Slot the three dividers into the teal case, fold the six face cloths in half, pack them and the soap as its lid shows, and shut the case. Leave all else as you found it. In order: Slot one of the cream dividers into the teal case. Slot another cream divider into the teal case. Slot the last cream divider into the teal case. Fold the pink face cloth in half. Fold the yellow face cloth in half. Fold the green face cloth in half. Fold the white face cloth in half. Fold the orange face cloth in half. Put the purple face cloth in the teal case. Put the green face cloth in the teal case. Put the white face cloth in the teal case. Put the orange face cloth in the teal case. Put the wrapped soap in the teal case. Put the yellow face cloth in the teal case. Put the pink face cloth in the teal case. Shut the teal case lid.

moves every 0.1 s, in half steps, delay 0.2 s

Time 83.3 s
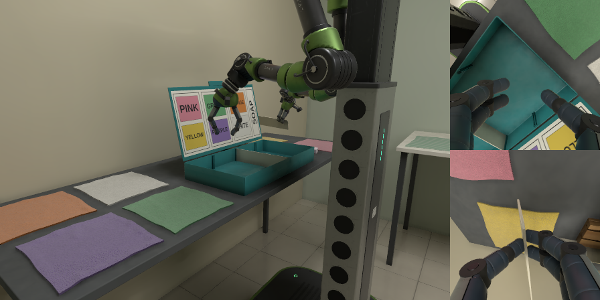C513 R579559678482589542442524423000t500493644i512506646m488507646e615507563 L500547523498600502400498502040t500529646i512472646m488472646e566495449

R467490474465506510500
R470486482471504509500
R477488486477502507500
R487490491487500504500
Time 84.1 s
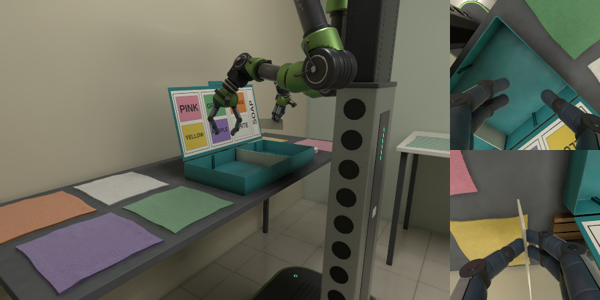C513 R572557672477595519437500422000t500493644i512506646m488507646e612507570 L500547523498600501400498502040t500529646i512472646m488472646e566495449

Rt500525485i500478487 B493500500
B482500500
B468500501
B456500501
B446500501
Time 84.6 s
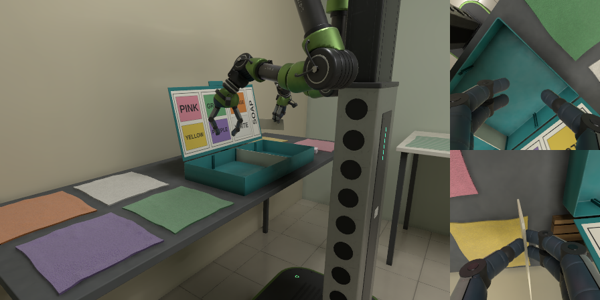C513 R575558670477596519437500422000t500493644i512506646m488507646e617507566 L502547521498600501400498502040t500529646i512472646m488472646e571495444

B440500501
R502498499501500502500 B437500501
R497500503 B437499501
B439499502
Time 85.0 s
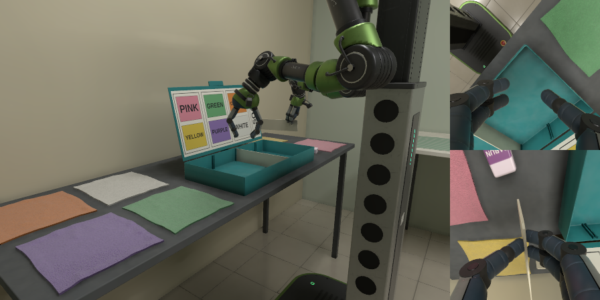C513 R594557654476595519438500422000t500493644i512506646m488507646e637507550 L522547504497600502400497502040t500529646i512472646m488472646e591495429

B444500502
B452500501
B463500500
R496502501 B475500500
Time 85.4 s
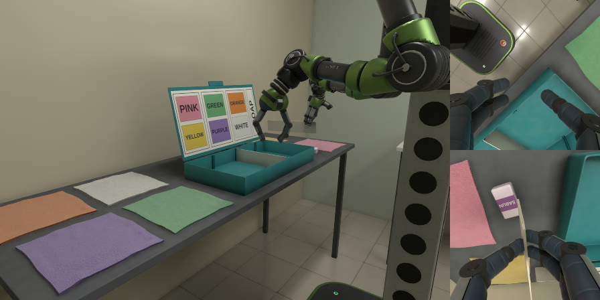C513 R613557638476595519438500422000t500493644i512506646m488507646e655507536 L542547488497600502400497501040t500529646i512472646m488472646e610495414

B488500500
B498503500
B501509500
B501518501
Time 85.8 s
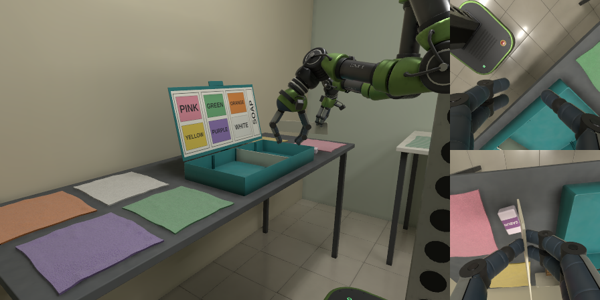C513 R620557632476595519438500422000t500493644i512506646m488507646e660507531 L549547482497600502400497501040t500529646i512472646m488472646e615496410

B500526501
B500534500
B500540500
B500547500
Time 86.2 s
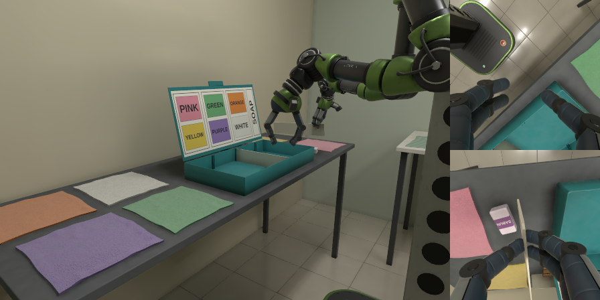C513 R614558627476595518438499422000t500493644i512506646m488507646e654507523 L543547477498600501400498501040t500529646i512472646m488472646e609495402

B500552501
B501557500
B501562500
B501566500
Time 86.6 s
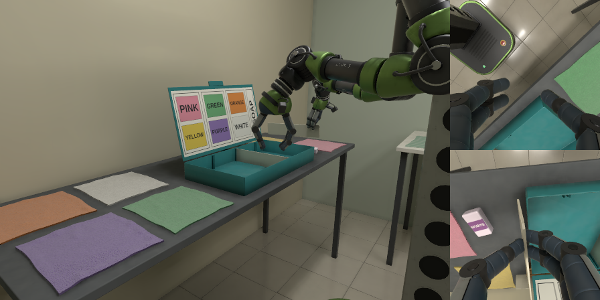C513 R603558613476595519438500421000t500493644i512506646m488507646e644507511 L532547463497600501400497501040t500529646i512472646m488472646e599495390

B501568501
B501569501
B500570501
B500570501
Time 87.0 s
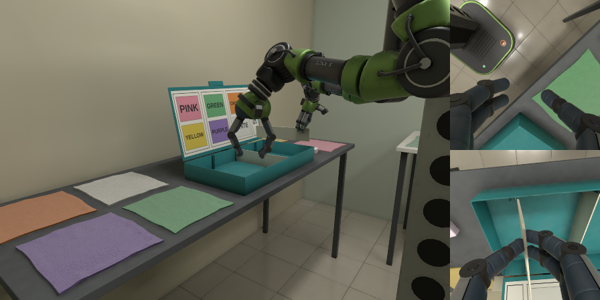C513 R583557589476595519438500421000t500493644i512506646m488507646e621507484 L512547438498600501400498501040t500529646i512472646m488472646e577495363

B501569501
B501566500
B500563500
B500559500
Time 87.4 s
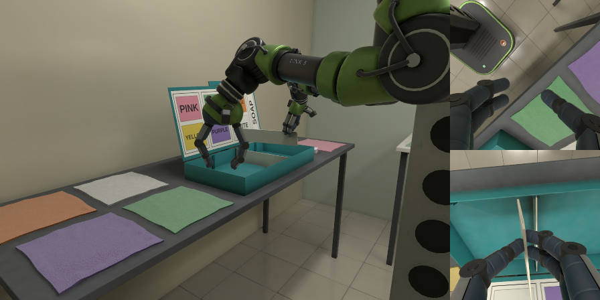C513 R564557565476595519438500421000t500493644i512506646m488507646e603507462 L493547415498600502400498501040t500529646i512472646m488472646e558495340

Rt500524486m500474484 B501555501
B501549501
B500542500
B500535500
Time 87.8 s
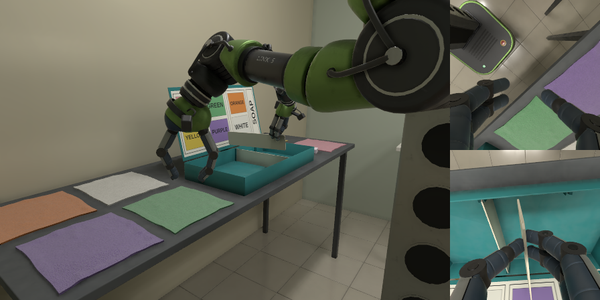C513 R548557546476595519438500421000t500493644i512506646m488507646e588507443 L478547395498600502400498501040t500529646i512472646m488472646e544495321

B500528500
B500521500
B500513500
hold
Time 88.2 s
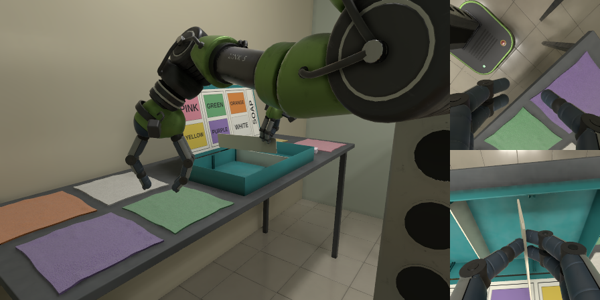C513 R539557535476595519438500421000t500493644i512506646m488507646e580507433 L469547384498600502400498501040t500529646i512472646m488472646e536495311

hold
hold
hold
hold
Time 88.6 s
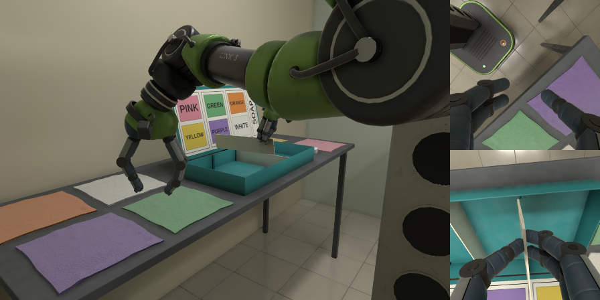C513 R538557533476595519438500421000t500493644i512506646m488507646e579507432 L468547383498600502400498501040t500529646i512472646m488472646e535495310

hold
hold
hold
hold
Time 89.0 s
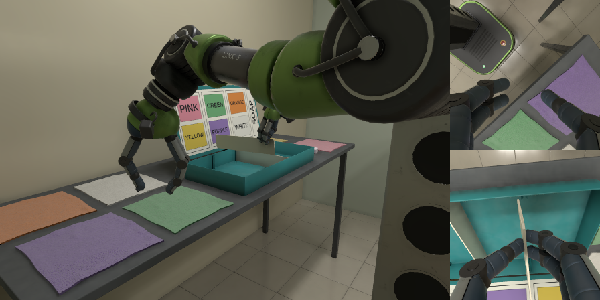C513 R538557533476595519438500421000t500493644i512506646m488507646e579507432 L468547383498600501400498501040t500529646i512472646m488472646e535495310

hold
R500502500499500502500
R498506501496500507500
R495512504493500511500
